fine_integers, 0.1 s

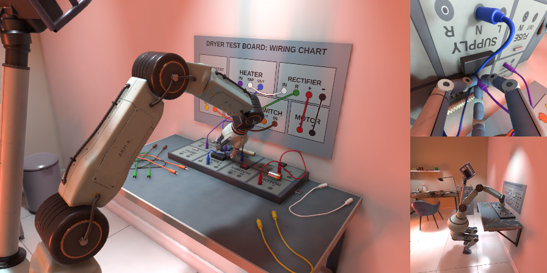R 613 65 50, 28 54 -79, 40 68 61, 9, tips 0 -11 145, 12 6 146, -11 6 146. Base. Camera -222 -545 505, 71 61 -36, 66 -76 1
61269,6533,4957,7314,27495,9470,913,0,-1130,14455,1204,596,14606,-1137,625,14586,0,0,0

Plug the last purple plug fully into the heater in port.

61245,6627,4888,7492,28037,8384,2092,0,-1944,14706,1658,994,14701,-1643,928,14683,1,0,0
